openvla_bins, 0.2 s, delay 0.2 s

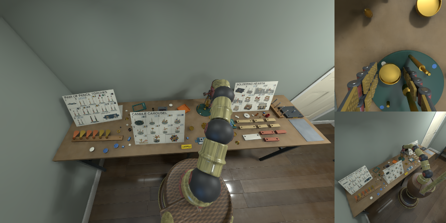R 433 -69 1190, 0 61 79, 12 78 -61, 52. Base. Camera 938, 0 -61 -79

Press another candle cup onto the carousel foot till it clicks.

128 117 114 128 128 128 101 128 128 128
